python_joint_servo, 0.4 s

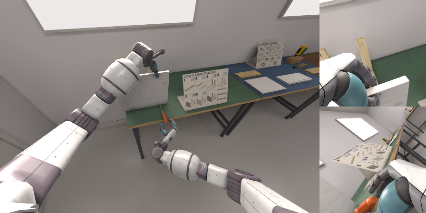R joints 37 20 -79 81 -62 -87 -165, 663 -28 809, 96 29 -1, 29 -95 11, 44, tips 21 25 153, 33 90 154, 9 91 154. L joints 65 21 -41 88 28 -82 62, 860 53 1107, 11 -33 -94, -95 -30 -1, 12, tips 22 -45 152, 33 -78 154, 10 -78 153. Torso joints 554. Base. Head 2 46. Camera 128 3 1535, 70 3 -72, 4 -100 0
right.servo_j([0.652, 0.349, -1.377, 1.405, -1.084, -1.519, -2.877])
right.gripper.move(0.044)
right.move_thumb(0.021, 0.025, 0.153)
right.move_index(0.033, 0.090, 0.154)
right.move_middle(0.009, 0.091, 0.154)
left.servo_j([1.127, 0.362, -0.708, 1.534, 0.486, -1.428, 1.089])
left.gripper.move(0.012)
left.move_thumb(0.022, -0.045, 0.152)
left.move_index(0.033, -0.078, 0.154)
left.move_middle(0.010, -0.078, 0.153)
torso.move(0.554)
base.move(0.000, 0.000, 0.000)
head.move(0.036, 0.802)

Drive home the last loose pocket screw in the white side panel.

right.servo_j([0.655, 0.346, -1.377, 1.399, -1.082, -1.514, -2.872])
right.move_middle(0.009, 0.090, 0.154)
left.servo_j([1.124, 0.361, -0.711, 1.532, 0.487, -1.427, 1.088])
left.gripper.move(0.000)
left.move_thumb(0.023, -0.066, 0.144)
left.move_index(0.031, -0.062, 0.149)
left.move_middle(0.008, -0.065, 0.148)
